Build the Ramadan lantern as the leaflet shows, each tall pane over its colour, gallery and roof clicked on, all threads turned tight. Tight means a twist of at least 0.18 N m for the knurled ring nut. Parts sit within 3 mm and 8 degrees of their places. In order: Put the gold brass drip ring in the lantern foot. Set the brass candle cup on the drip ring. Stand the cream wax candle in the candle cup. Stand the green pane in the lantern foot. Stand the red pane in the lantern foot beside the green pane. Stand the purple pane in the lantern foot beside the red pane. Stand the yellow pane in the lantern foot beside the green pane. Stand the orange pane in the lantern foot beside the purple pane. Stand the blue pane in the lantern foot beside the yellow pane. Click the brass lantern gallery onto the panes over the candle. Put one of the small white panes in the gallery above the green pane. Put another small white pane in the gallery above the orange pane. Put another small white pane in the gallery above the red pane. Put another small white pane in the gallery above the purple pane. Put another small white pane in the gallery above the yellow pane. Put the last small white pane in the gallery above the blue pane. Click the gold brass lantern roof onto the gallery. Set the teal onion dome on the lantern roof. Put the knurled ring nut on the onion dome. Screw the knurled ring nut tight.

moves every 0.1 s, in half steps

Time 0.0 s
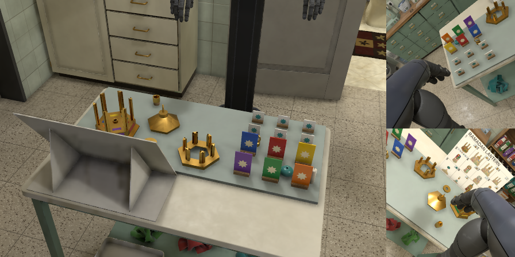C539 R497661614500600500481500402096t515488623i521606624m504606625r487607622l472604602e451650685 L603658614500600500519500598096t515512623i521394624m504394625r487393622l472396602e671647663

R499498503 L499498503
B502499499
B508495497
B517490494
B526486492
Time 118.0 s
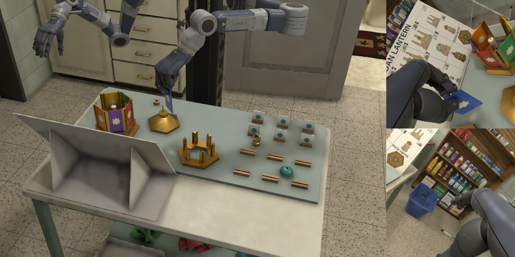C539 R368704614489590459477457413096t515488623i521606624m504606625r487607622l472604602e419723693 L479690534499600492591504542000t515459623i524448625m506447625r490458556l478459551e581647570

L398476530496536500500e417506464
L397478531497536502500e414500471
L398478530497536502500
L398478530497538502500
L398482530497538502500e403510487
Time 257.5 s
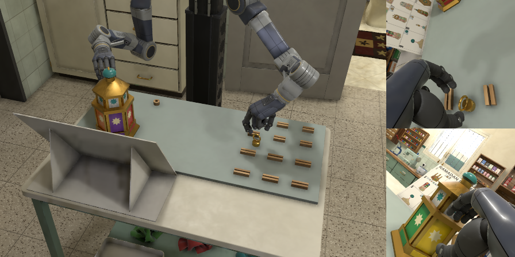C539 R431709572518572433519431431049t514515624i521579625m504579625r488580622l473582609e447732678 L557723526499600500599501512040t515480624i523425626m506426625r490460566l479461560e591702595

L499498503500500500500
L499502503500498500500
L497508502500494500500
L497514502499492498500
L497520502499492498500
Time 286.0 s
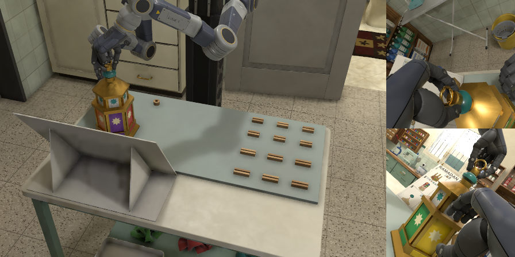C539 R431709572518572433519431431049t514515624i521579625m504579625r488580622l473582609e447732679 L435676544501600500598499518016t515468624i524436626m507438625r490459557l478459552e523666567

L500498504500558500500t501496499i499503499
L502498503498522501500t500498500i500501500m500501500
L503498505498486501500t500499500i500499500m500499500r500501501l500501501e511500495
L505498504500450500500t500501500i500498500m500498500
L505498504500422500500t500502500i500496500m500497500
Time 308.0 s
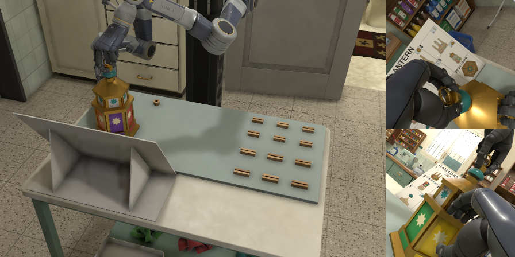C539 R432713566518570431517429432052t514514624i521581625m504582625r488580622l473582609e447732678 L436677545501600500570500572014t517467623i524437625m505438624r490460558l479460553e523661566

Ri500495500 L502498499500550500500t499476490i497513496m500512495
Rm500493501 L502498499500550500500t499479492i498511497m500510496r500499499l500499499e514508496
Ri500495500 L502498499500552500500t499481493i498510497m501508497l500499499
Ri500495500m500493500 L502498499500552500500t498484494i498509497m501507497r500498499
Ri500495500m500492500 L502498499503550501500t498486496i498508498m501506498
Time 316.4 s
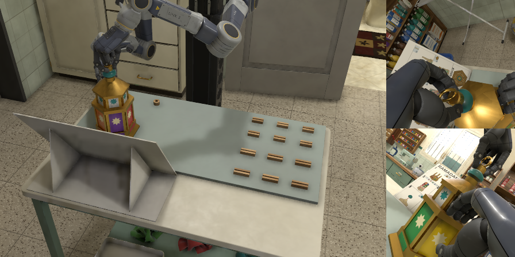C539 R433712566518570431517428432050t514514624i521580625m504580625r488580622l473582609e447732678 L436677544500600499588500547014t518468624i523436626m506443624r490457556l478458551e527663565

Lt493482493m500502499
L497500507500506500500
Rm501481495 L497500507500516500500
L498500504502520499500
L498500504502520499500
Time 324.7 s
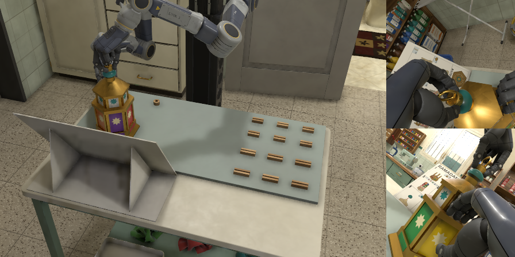C539 R433712566518570431517428432050t514514624i521579625m504579625r488580622l473582609e446732678 L436677544500600499589501545014t512467624i524436626m506441624r489457556l478458551e527663565

hold
hold
L498500504502488499500
L498500504502474499500t498486495i499511496m500502499
L498500504500464500500t500495499i499504499m500501500e491486501
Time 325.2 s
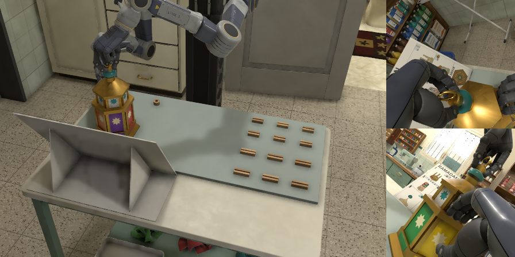C539 R433712566518570431517428432050t514514624i521579626m504579625r488580622l473582609e446732678 L436677544500600500585500553013t510467623i525437626m506440624r489457556l478458551e526662565

L499498503500460500500t502501500i500499500m500499500
Ri500499499 L499498503500470500500t502502500i499496500m500498500
L499498503500482500500t502503500i500495500m500497500
Ri501499499 L499498503500490500500t501504500i500495500m500496500
Lt503507500i500495500m500492500r500502504l501502502
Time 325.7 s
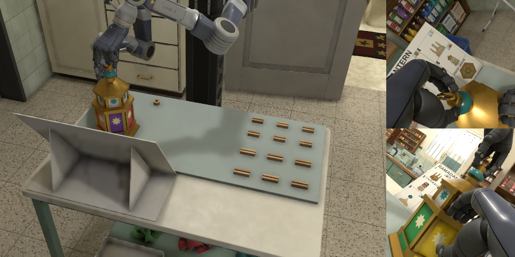C539 R433712566518570431517428432050t514514624i521579625m504579625r488580622l473582609e446733678 L435677545500600500570500572022t511471624i524432626m506437624r489457556l478458551e524660566

Rm500480496 Lm500493501r500501503l501502503
Li499499500r500502507l501502506
Ri500500501 Lt501504501i499497500m500496501r500500504
R500512500 Lt501507501i500494500m500493500r500500504
R500506500 L502496499r500500502l500500502
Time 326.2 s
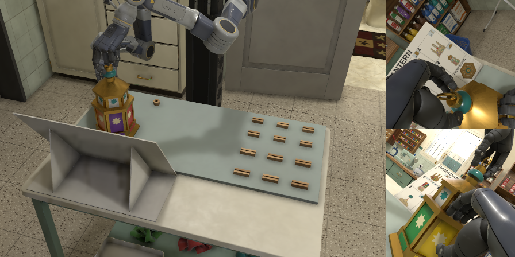C539 R433712566518570431518428432050t514514624i521579626m504579626r488580622l473582609e445733678 L435677545500600500570500572038t514480624i524426626m506427626r490459563l479461557e524660566

R500500500m501481495 L501492502r500500502l500500502
R499496503 L501484502
R498494513m501484495 L500466504r500501501
R495490522m500488496 L502452503r500501501
R492486533m500493498 L503446505
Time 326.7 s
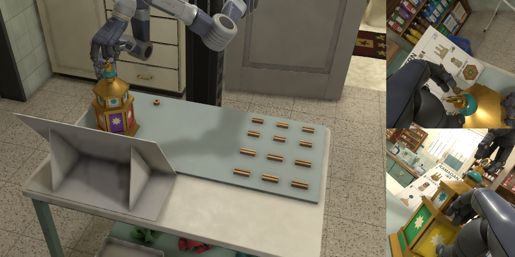C539 R432710567518571432518430431041t514514624i521579626m505563621r488580622l473582609e444732678 L435670545500600500570500572045t515484625i524423626m506423625r490460565l478461559e523656566

R491478543m500511503 L511448507
R489474551m500516504 L534454521500494500500e518472496
R487474555m500514503 L557462535500488500500
R489476551 L573470546500486500500
R491480543 L580480549500486500500
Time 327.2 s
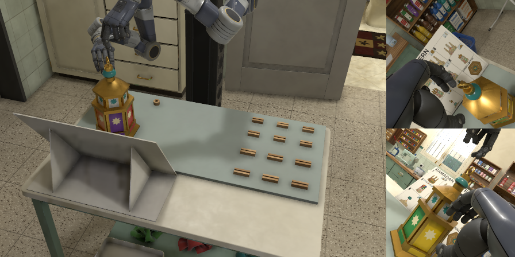C539 R429704580518571432518430431049t514514624i521579626m504578625r488580622l473582609e452732678 L446658551500600500564500576045t515484625i524423626m506423625r490460566l478461559e528650565

R492484533 L571488543500486500500e546496491
R493488528 L555494536502488499500e548478494
R495490519 L539498525501492497500e534474498
R497494511 L524498516e523482500
R499498506 L511500510e512492500
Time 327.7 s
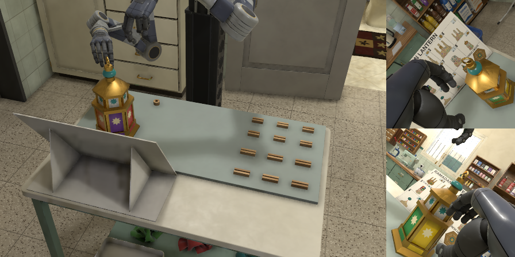C539 R427701587518572433518430431049t514514624i521579626m504579625r488580622l473582609e453732677 L459657559500600499557501582045t515484625i524423626m506423625r490460566l478461559e539646563

L505500504
hold
hold
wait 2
R504498502
hold
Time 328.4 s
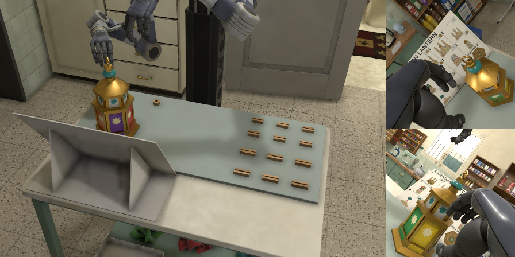C539 R427701587518572433518430431049t514514624i521579626m504579625r488580622l473582609e453732677 L460657560500600499557500582045t515484625i524423626m506423625r490460566l478461559e539646563

hold
hold
hold
hold
hold
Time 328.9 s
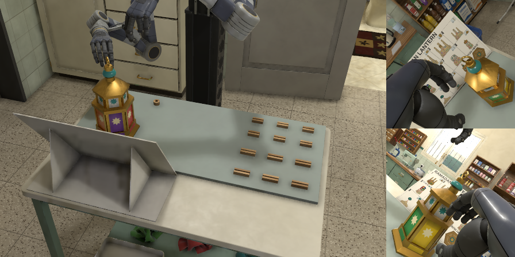C539 R427700587518572433518430431049t514514624i521579626m504579625r488580622l473582609e453732677 L460657560500600499557500582045t515484625i524423626m506423625r490460566l478461559e539646563

hold
hold
hold
hold
hold
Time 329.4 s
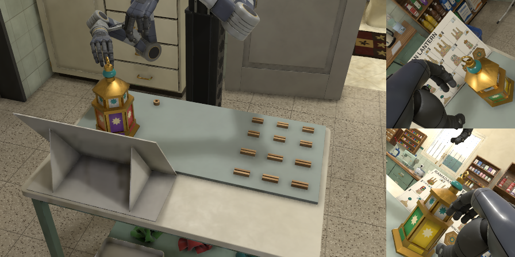C539 R427700587518572433518430431049t514514624i521579626m504579625r488580622l473582609e453732677 L460657560500600499557500582045t515484625i524423626m506423625r490460566l478461559e539646563

done
